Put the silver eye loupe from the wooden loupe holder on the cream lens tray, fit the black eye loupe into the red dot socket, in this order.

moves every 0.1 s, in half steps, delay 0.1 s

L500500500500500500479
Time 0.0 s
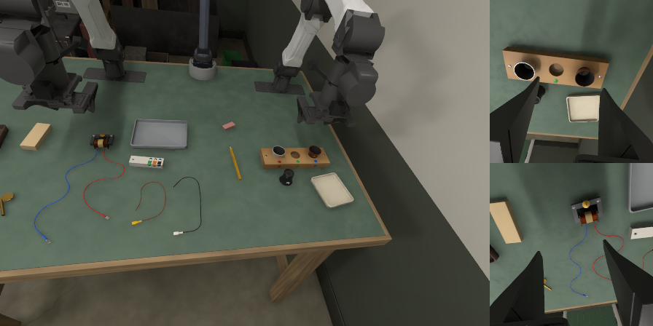C548 R415612373500600500599500512075 L563612392500600501599500513075

L493504496497502501500
L482512491494506499500
L467522481487512498500
L449530472482516500500
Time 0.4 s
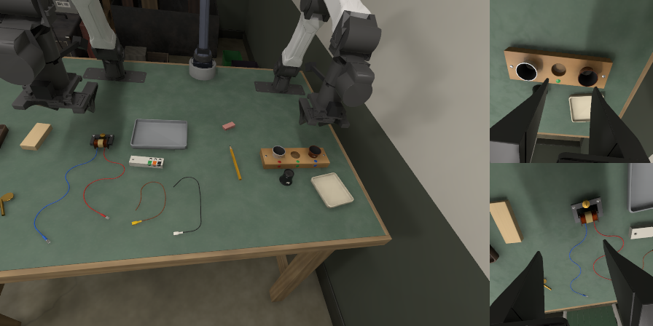C548 R415612373500600500599500512075 L561613391500600498599500510054

L438536467479520501500
L435538465478520500500
L442534469480518499500
L453528474485514499500
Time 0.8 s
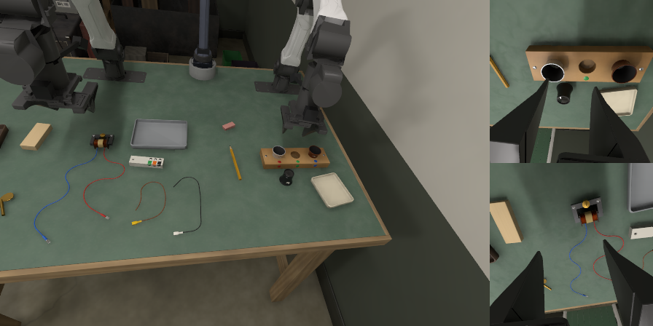C548 R415612373500600500599500512075 L550620385499599485600501497054

L468518484489510499500
hold
hold
hold
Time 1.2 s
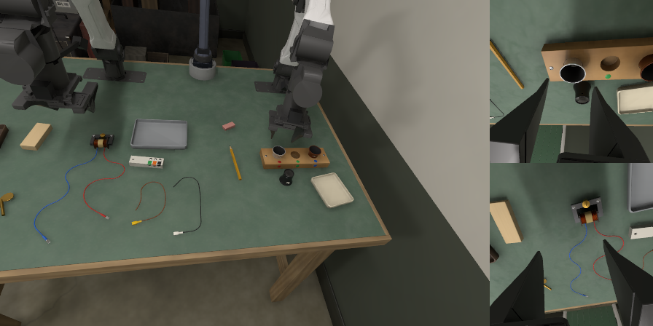C548 R415612373500600500599500512075 L544623383498598479600500491054

L501502498500498500496
L502512496
L502522496
L503532495
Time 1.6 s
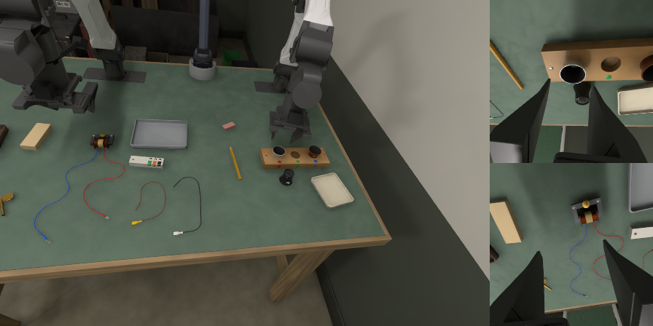C548 R415612373500600500599500512075 L544625382498598479600501492050

L502536492498500499500
L502536492
L502532492500500500496
L501526494500500500500
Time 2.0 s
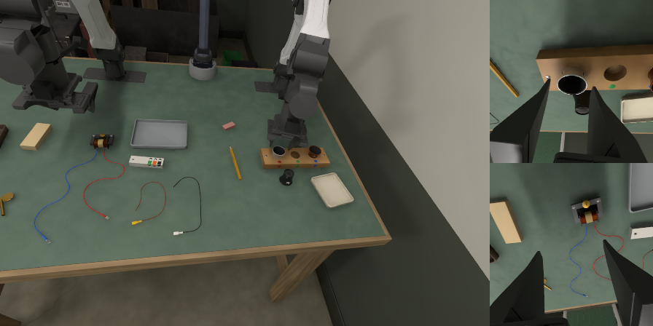C548 R415612373500600500599500512075 L544631381498598479600501492049

L502518496
L501510498
L501506498
hold
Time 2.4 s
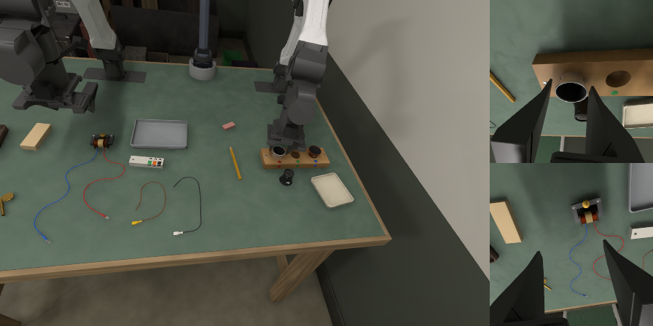C548 R415612373500600500599500512075 L544634381498598479600501492046

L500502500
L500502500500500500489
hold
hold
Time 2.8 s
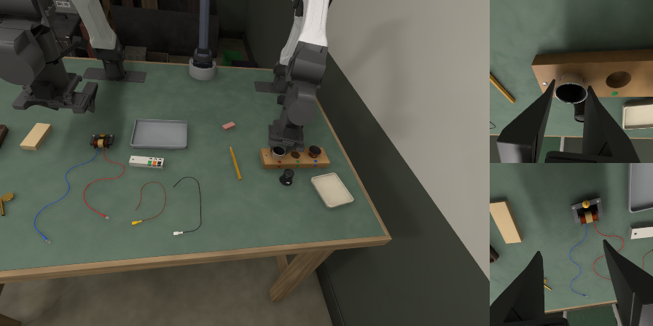C548 R415612373500600500599500512075 L544634381498598479600501492037

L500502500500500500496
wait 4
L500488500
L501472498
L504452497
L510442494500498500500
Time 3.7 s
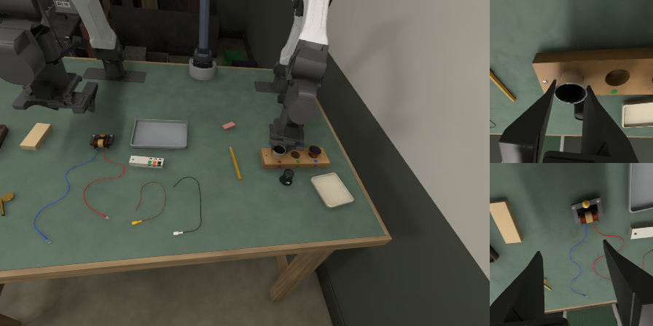C548 R415612373500600500599500512075 L544632381498598479600501492037

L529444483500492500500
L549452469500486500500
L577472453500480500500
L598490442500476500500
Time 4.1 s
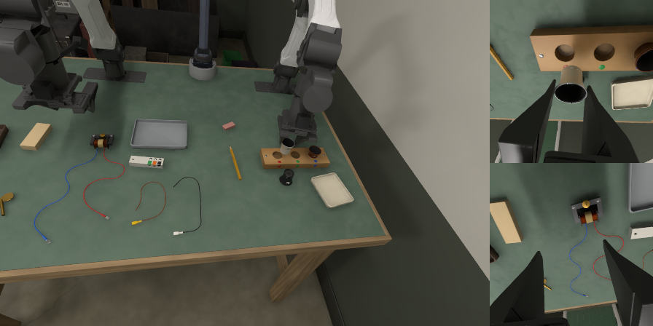C548 R415612373500600500599500512075 L549622377499598479600500497038

L613504433500472500500
L617512431502470501500
L605526441501474503500
L587538451499480502500
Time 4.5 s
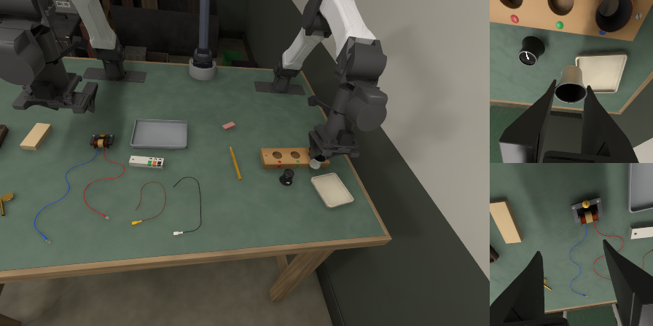C548 R415612373500600500599500512075 L569621365503598479599500515037

L556550468500486500500
L533556478498492499500
L513550491
L505542498
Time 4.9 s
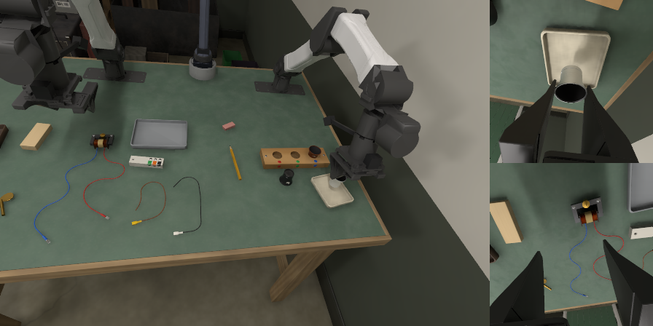C548 R415612373500600500599500512075 L581629358505598479597500524037

L503528499
L500518500
L500512500
L502508501
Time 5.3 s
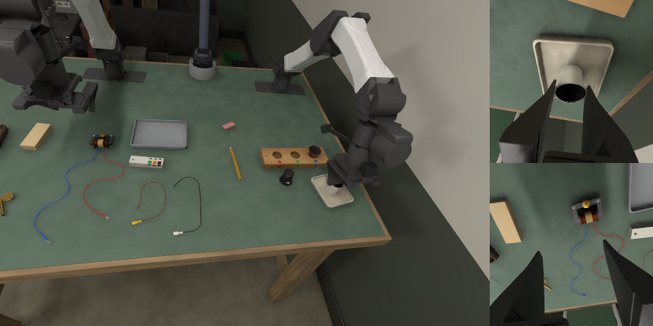C548 R415612373500600500599500512075 L582634358505598479597500525037

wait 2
L500512500
L500514500502500501517
hold
L500512500
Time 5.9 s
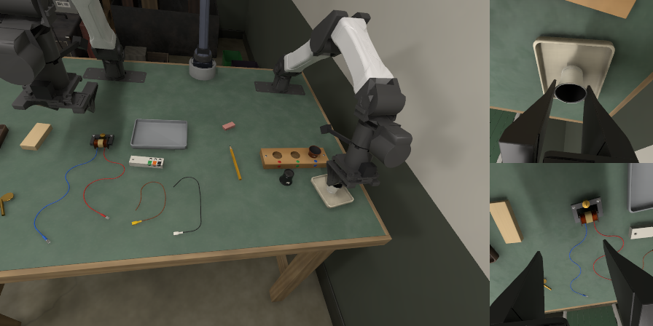C548 R415612373500600500599500512075 L582635358505598479597501525037

hold
L503502499
L503492499
L500476500
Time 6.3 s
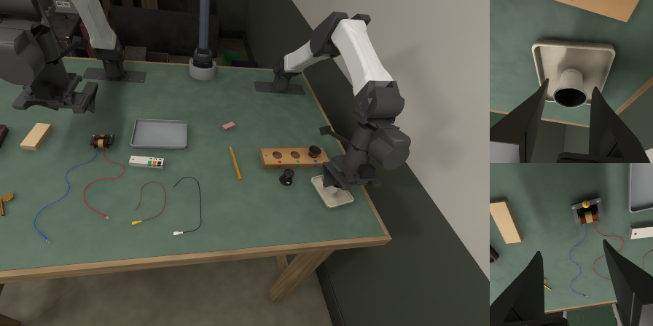C548 R415612373500600500599500512075 L582636358505598479597501525054

L497458501498500499500
L493448501496502498500
L477446506487506498500
L456456512481512497497
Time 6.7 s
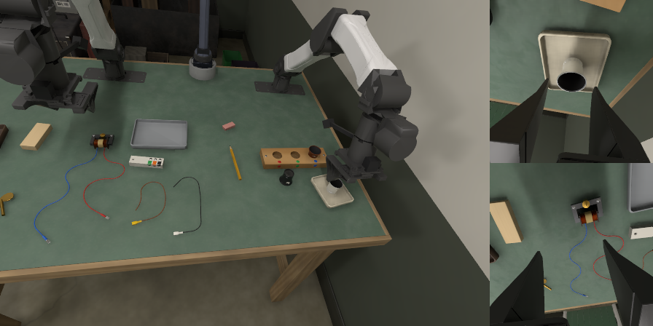C548 R415612373500600500599500512075 L581628358505597477597500524054

L428478520470518497500
L407498525464522496500
L397510532462524497500
L399512533462524497500
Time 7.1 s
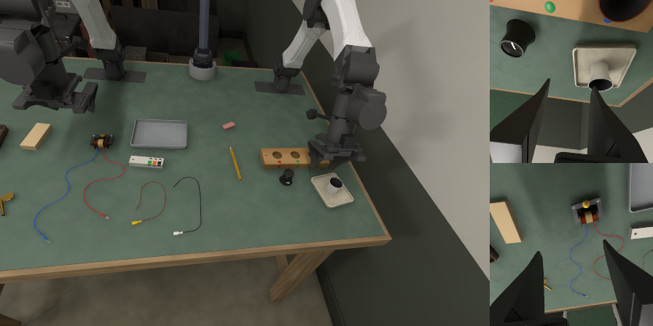C548 R415612373500600500599500512075 L567625361504590457599502512051

L412510528469520496500
L434506521477516497500
L463504511487508498500
L485500504494502499500
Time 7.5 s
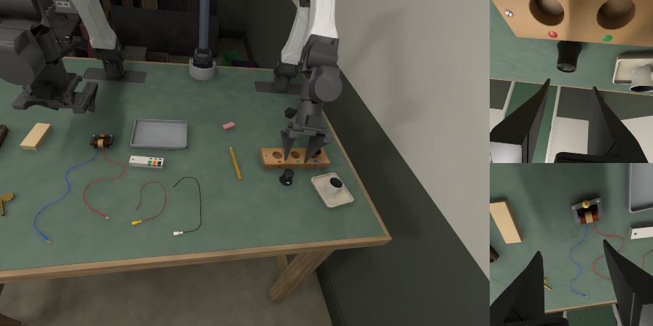C548 R415612373500600500599500512075 L552626365499580441600501499051

hold
hold
L500512496500500500492
L500522491
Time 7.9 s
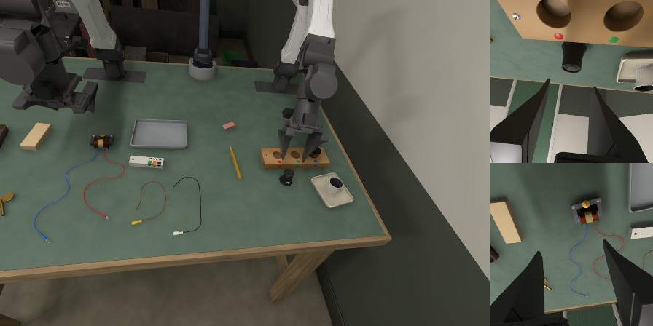C548 R415612373500600500599500512075 L551627366499580440600501499051

L500532487497500501500
L499532484
L497534483
L499532484500500500493
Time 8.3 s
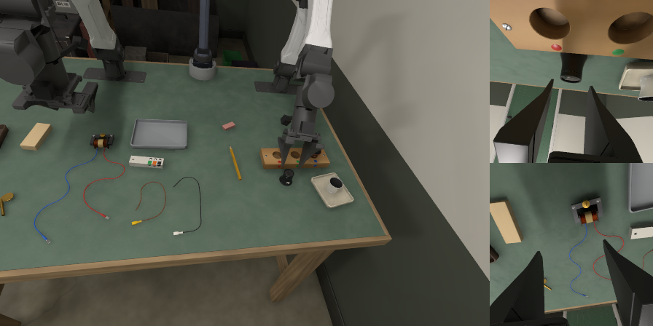C548 R415612373500600500599500512075 L551632363498579439600501499043

L499524488
L499516493
L500508496
L499504497
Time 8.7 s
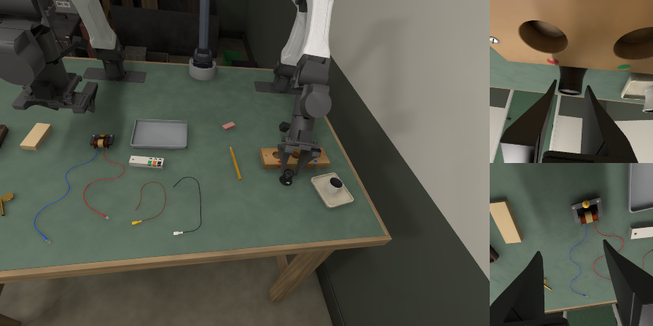C548 R415612373500600500599500512075 L551636361498579439600501499036

hold
hold
L500502500499500502489
hold
L498502499500500500500
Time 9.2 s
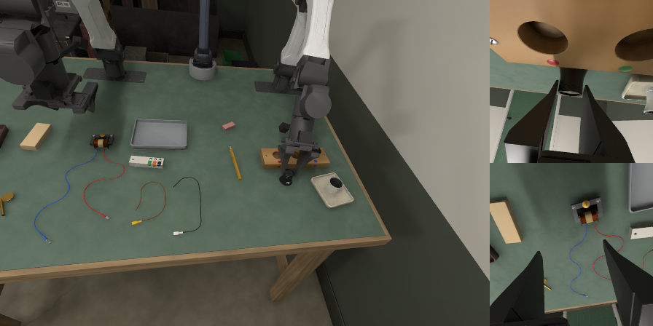C548 R415612373500600500599500512075 L551636361498579439600501498028

hold
hold
L500502500500500500497
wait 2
L499488502
L498474504
L492460512500502500500
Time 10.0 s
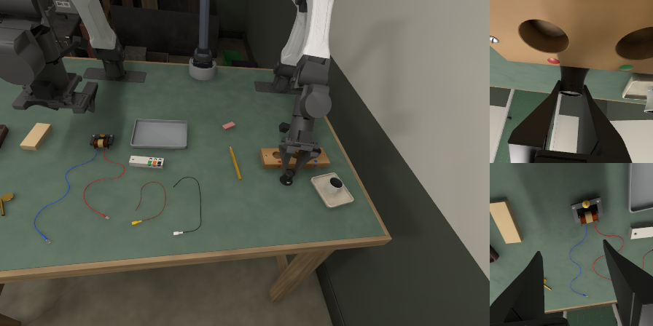C548 R415612373500600500599500512075 L550635361498579439600501498028

L482456522500506500500
L468462542500512500500
L453472559500518500500
L440486575500522500500
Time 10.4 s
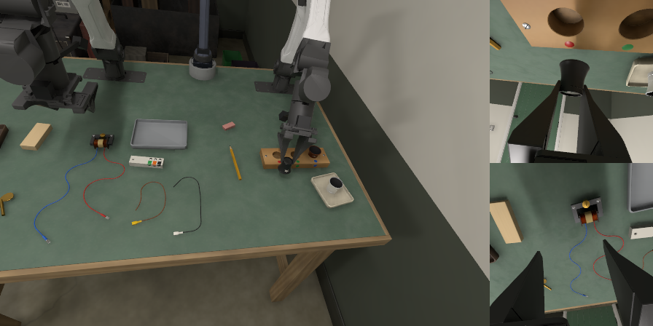C548 R415612373500600500599500512075 L546628367495579439600501493028

L434494583500524500500
L430500588501526498500
L430502588501526498500
L436510580500522500500
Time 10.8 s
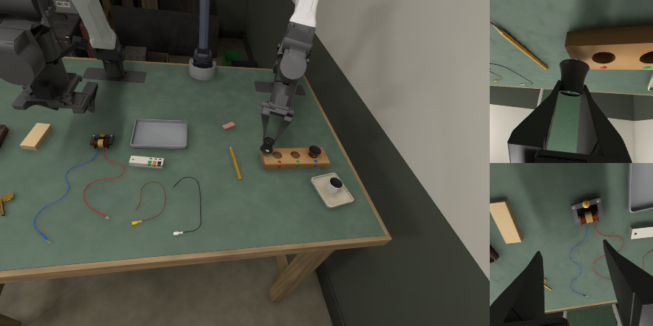C548 R415612373500600500599500512075 L534627382485579440597501477028

L446520569500518500500
L462530550500514500500
L476536530500508500500
L488534516
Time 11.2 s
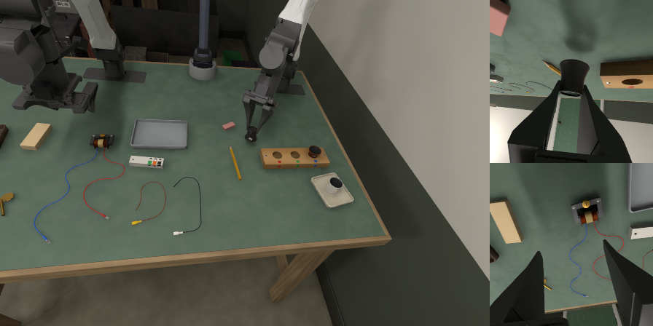C548 R415612373500600500599500512075 L524631393478579442594501466028

L496528507
L500520500500500500500
L500514500
hold
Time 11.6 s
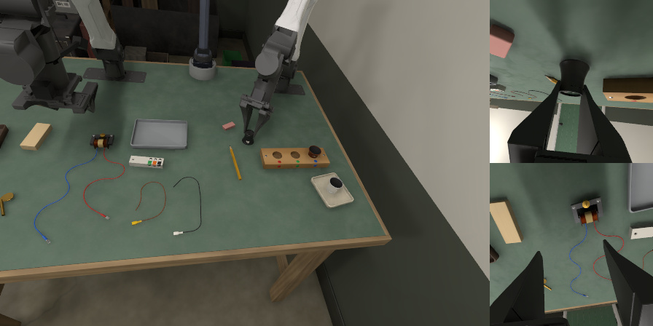C548 R415612373500600500599500512075 L523636395478579443594501465028

hold
hold
R521502506496494498477 L500500500500500500519
R546504511492488494500 L500498500
R578508519487480491500 L500486500
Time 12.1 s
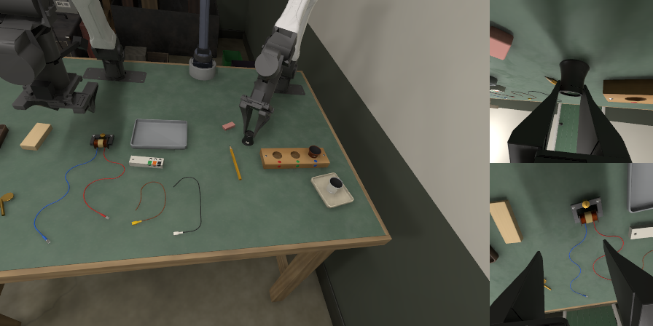C548 R416612374501600500599500514068 L523636395478579443594501465028

R602510524482474487500 L501470498
R625512531478468485500 L503450495503496504500
R637512534477464484500 L504438493506494510514
R644514538477462484500 L507434486513488522500
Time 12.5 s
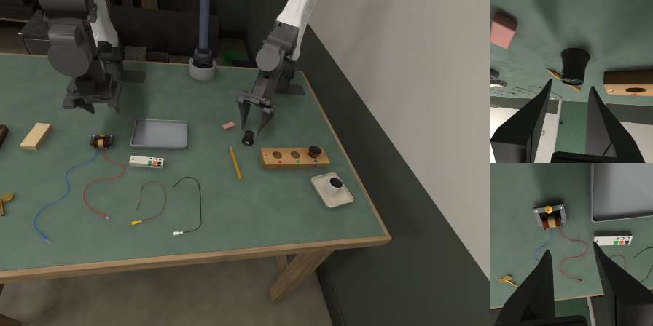C548 R434614378509599490595494530052 L523632394478579443594502466047

R646514539477462484500 L512438479519480534500
R646514539477464484500 L518444473523474545500
R649514538477464484500 L523446471525470553500
R647512537477462484500 L529444468528468556500
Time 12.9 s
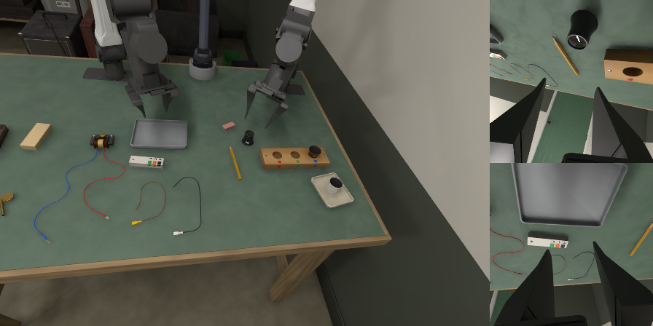C548 R461617384523595478584491553052 L525620391468579448595523478061

R645512536477462484500 L535438466527468558500
R644514538477462484500 L541432467524468559500
R643514540477464484500 L549428469522468560500
R638512537477464484500 L557422470522468560500
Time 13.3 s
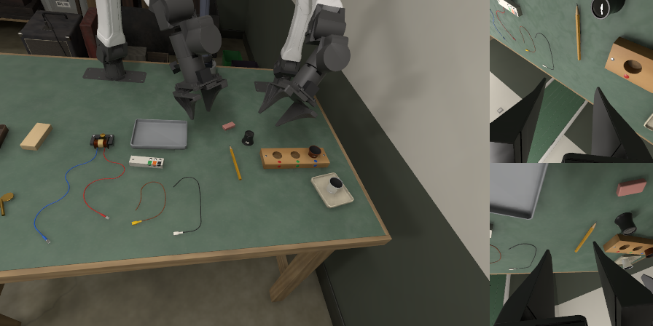C548 R489619391540587472567493574052 L532609384450573452581558504061

R626512534478468485500 L563418473521468562500
R601510526484474488500 L567416477518470558500
R575508519487480491500 L568420480515474555500
R542504510 L558432486512480544500
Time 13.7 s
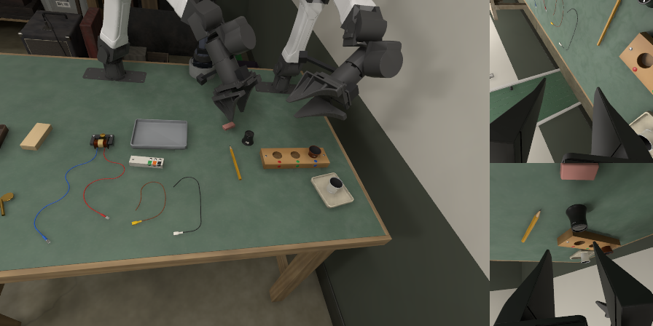C548 R512621398554579471550498587052 L543594379435556449550582527061

R518502504496494498500 L545450491508484533500
L526470497504490520500
hold
hold
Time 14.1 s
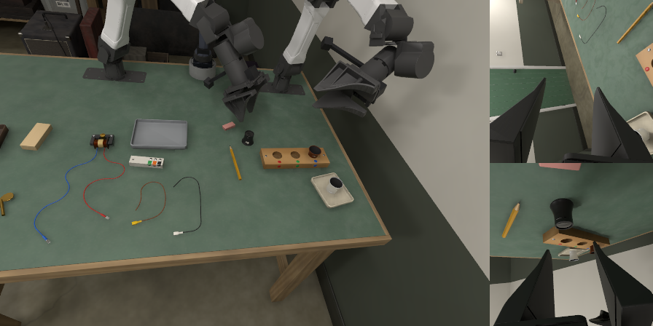C548 R517622399557577471545500589052 L552583377430544444527589536061

hold
R508520488501500503500
R514540480501500503491
R517548479501500503500
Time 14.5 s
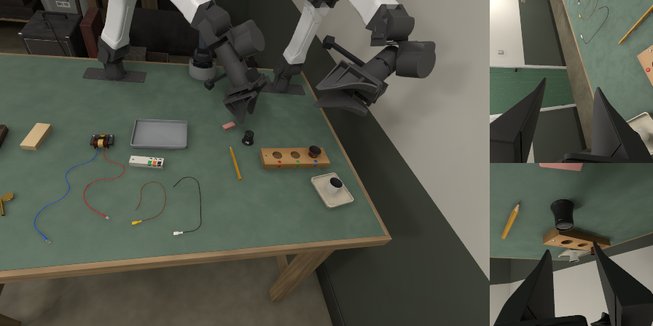C548 R518624398556577471546500589052 L552583377430543443526590536061

R518544482
R516540486
R513536491500500500493
R510526494
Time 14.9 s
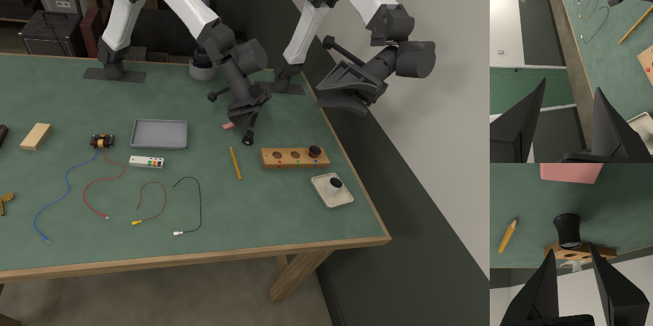C548 R521632395556578472546500589036 L552583377430543443526590536061

R507516495
R504508497
hold
R501502498
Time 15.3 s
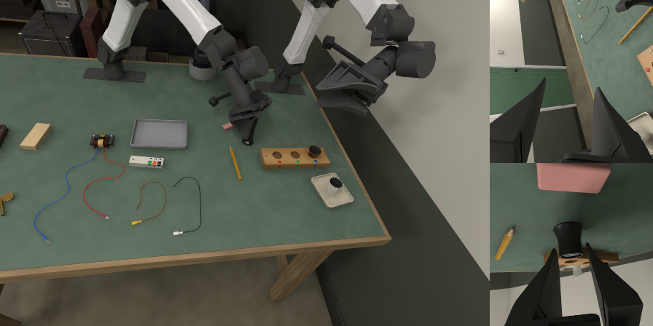C548 R522635394556578471546500589036 L552583377430543443526590536061

R501504498500498500489
hold
R502502501500500500500
hold
R501502498500500500497
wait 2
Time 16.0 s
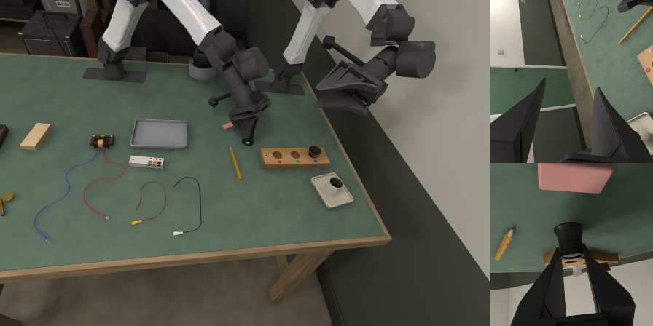C548 R522635394556578472545500589027 L552583377430543443526590536061

R495484502
R491466505
R491448505502504496500
R497440501504510488500
R516444495506518479500
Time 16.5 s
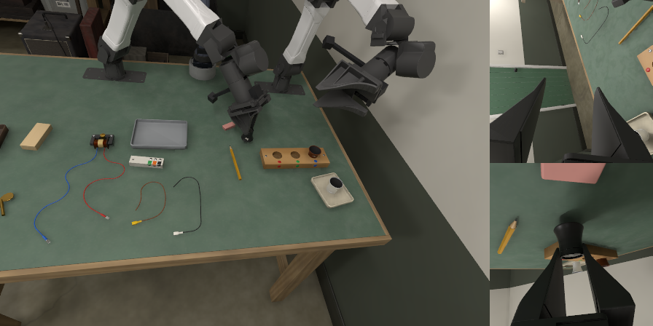C548 R521630395556578472546499589027 L552583377430543443526590536061

R532456485509526469500
R549472473512534457500
R562482466516538450500
R564482460518536446500
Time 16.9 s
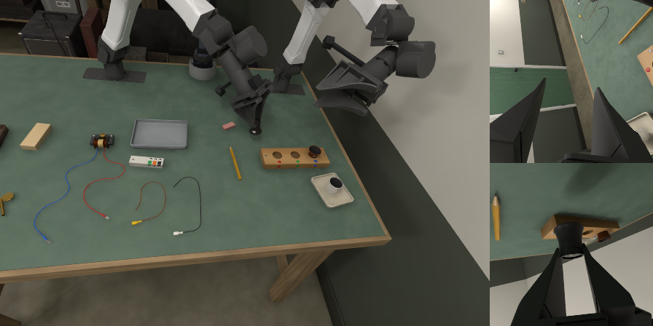C548 R526622392565568466558485580027 L552583377430543443526590536061

R562480460519534443500
R554476462522532442500
R550470467523530440500
R543464468526526439500
